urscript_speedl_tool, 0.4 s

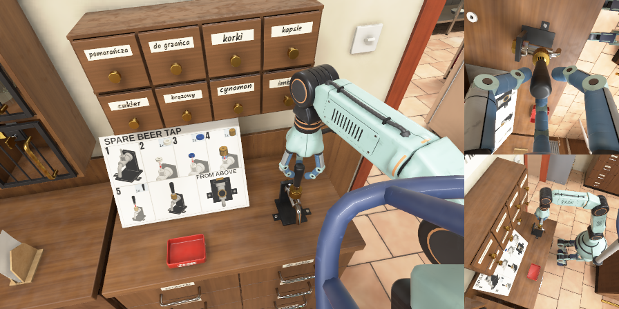R 146 531 477, 0 100 0, -14 0 -99, 31, tips 0 -24 147, 21 12 147, -19 11 146. Base. Camera 746, -4 69 72, 100 6 0

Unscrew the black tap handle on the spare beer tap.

speedl(in_tool([0.000, 0.002, -0.001, 0.01, -0.01, 2.07]), a=5)
rq_move(195)
set_thumb([0.000, 0.000, 0.000])
set_index([0.000, 0.000, 0.000])
set_middle([-0.003, 0.001, 0.000])
set_base([0.000, 0.000, 0.000])
